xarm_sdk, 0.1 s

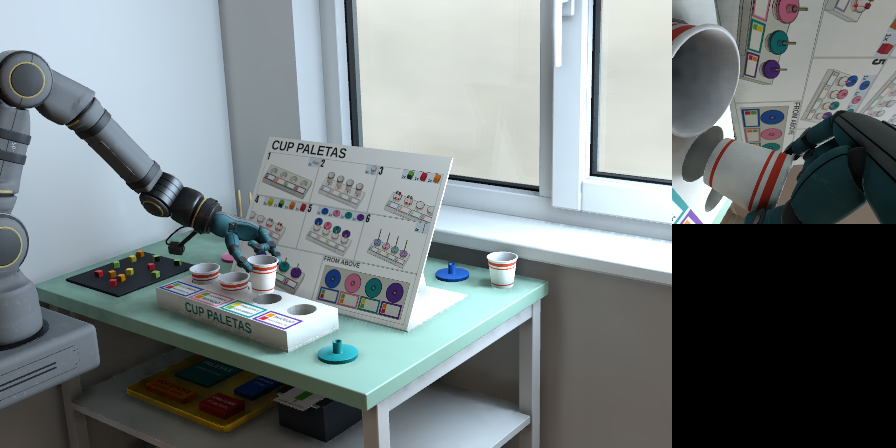R 417 -256 104, -22 -81 -54, 97 -26 -1, 30, tips 13 9 105, 13 67 106, 5 37 60. Base. Camera -685 -1383 640, 72 63 -29, 64 -77 -6
arm.set_servo_cartesian([416.6, -256.1, 103.9, -179.5, 57.0, 75.5])
arm.set_gripper_position(314)
arm.move_thumb(12.8, 9.3, 104.7)
arm.move_index(13.4, 66.7, 105.9)
arm.move_middle(5.1, 36.7, 59.6)
base.move(0.0, 0.0, 0.0)

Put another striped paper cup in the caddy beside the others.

arm.set_servo_cartesian([416.6, -256.1, 101.2, -179.6, 57.0, 75.3])
arm.set_gripper_position(283)
arm.move_thumb(12.7, 11.4, 104.7)
arm.move_index(13.5, 64.6, 105.8)
arm.move_middle(5.1, 36.6, 60.0)
base.move(0.0, 0.2, 0.0)
